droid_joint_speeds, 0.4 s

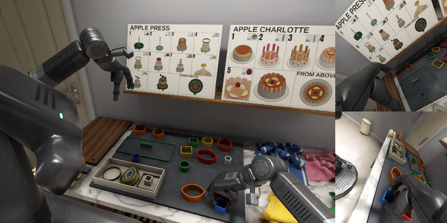R joints 54 70 -50 112 103 -68 -43, 399 -261 909, 0 0 -100, 24 97 0, 30, tips 15 24 124, 24 70 125, 6 70 125, -10 40 64, -21 39 57. L joints 112 32 -71 84 74 -97 49, 554 150 1205, 0 0 -100, -100 0 0, 96, tips 15 12 123, 23 -106 124, 6 -106 125, -10 -40 66, -21 -39 60. Torso joints 269. Base. Camera -76 -231 1505, 83 27 -48, 30 -95 -2

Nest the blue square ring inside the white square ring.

[0.25, -0.12, 0.08, 0.05, 0.01, -0.26, 0.27, 0.84, 0.000, 0.000, 0.000, -0.001, -0.005, 0.000, -0.003, -0.003, 0.000, 0.000, 0.000, -0.010, -0.001, 0.001, -0.006, 0.00, 0.00, 0.00, 0.00, 0.00, 0.00, 0.00, 0.00, 0.000, 0.000, 0.000, 0.000, 0.000, 0.000, 0.000, 0.000, 0.000, 0.000, 0.000, 0.000, 0.000, 0.000, 0.000, 0.000, 0.000, 0.000, 0.000]
